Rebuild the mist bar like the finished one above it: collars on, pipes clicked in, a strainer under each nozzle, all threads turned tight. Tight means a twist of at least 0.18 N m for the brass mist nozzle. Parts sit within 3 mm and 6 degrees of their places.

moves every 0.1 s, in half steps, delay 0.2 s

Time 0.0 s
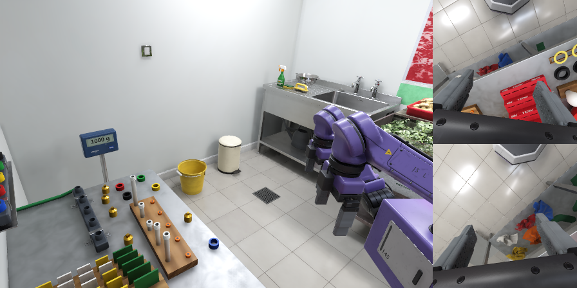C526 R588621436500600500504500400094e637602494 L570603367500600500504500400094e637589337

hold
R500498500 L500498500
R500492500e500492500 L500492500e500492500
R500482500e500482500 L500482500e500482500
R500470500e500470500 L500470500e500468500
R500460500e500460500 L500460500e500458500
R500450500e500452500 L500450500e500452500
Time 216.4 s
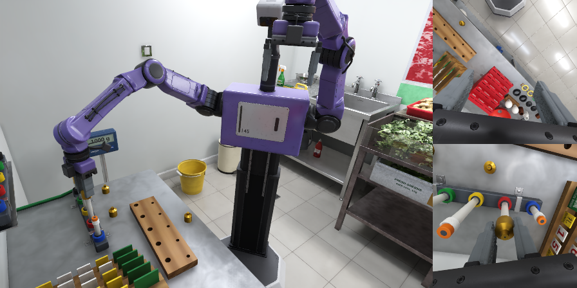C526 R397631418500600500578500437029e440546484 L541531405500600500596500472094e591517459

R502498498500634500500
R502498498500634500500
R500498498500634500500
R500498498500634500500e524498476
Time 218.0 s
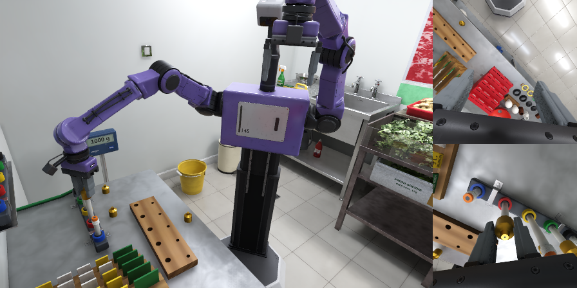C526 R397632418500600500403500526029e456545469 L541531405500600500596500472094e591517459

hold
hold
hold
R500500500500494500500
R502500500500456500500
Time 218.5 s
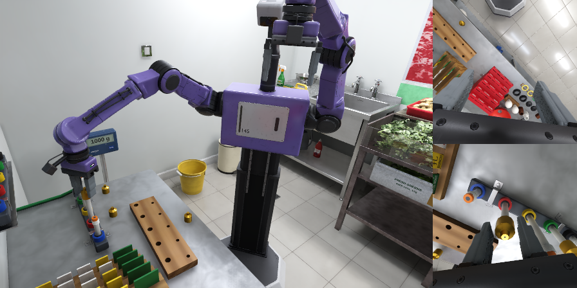C526 R397631418500600500403500526039e456545469 L542531405500600500596500472094e591517459

R502500500500412500500
R502500500500378500500
R502500500500366500500
R502500500500364500500
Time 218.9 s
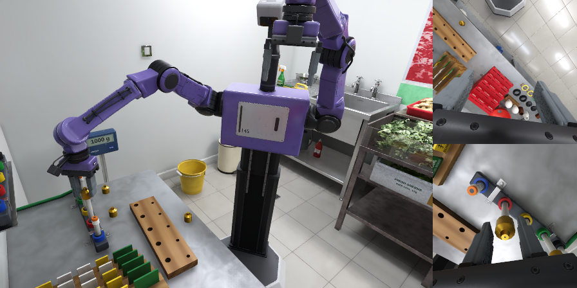C526 R397631418500600500400500495039e455545470 L542531405500600500596500472094e591517459

R502500500500364500500
R502500502500364500500
R502500502500364500500
R500498502500364500500e467502533
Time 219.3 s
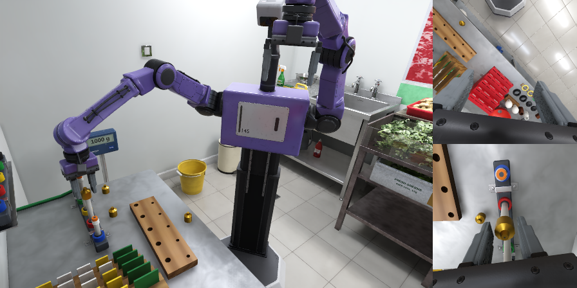C526 R397631418500600500435500424039e451544474 L541531405500600500596500472094e591517459

R500498500500364500500
R500500502500364500500
R500500500500364500500
R502500500500364500500
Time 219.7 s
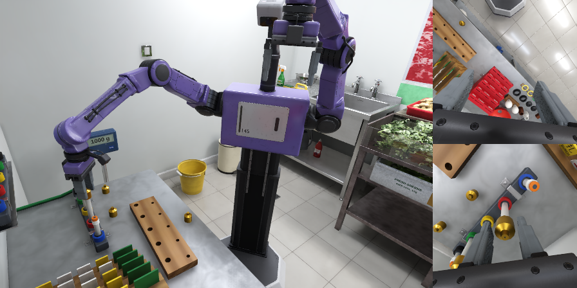C526 R397631418500600500510500401039e446544479 L542531405500600500596500472094e591517459

R500498500500364500500
R500500502500364500500
R500500502500364500500
R500500500500364500500e469524527
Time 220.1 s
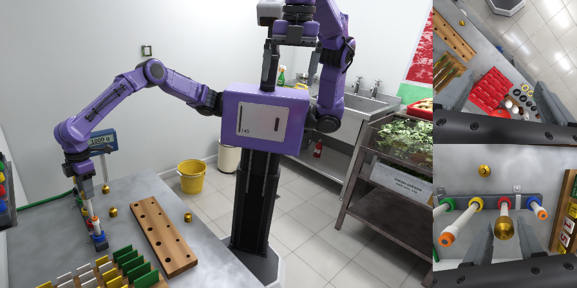C526 R397631418500600500580500439039e441546483 L542531405500600500596500472094e591517459

R500500500500364500500
R498500500500366500500
R498500500500366500500
R500500500500364500500
